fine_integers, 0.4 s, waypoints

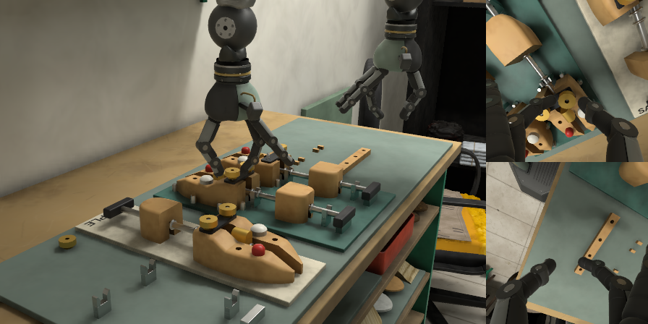R 379 -283 1037, 0 0 -100, 85 52 0, 31, tips 0 -25 145, 23 102 130, 0 23 146, -23 103 129. L 540 61 993, 0 1 -100, 60 80 0, 30, tips 0 25 145, 23 -96 135, 0 -23 146, -23 -101 131. Base. Camera 52 790 1320, 51 -79 -34, -84 -54 1
37891,-28257,103675,-15364,-27339,-11,3055,0,-2479,14496,2303,10221,12952,0,2346,14647,-2303,10285,12886,53961,6063,99306,-9974,-29748,-84,2971,0,2470,14489,2303,-9618,13476,0,-2271,14640,-2303,-10051,13108,0,0,0

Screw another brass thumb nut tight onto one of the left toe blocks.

37895,-28242,103672,-15363,-27340,-9,3088,0,-2521,14506,2303,10162,12958,0,2358,14642,-2303,10276,12896,54064,6054,99293,4127,-31080,-94,2926,0,2466,14494,2303,-10275,12951,0,-2286,14636,-2303,-10351,12809,2,3,2
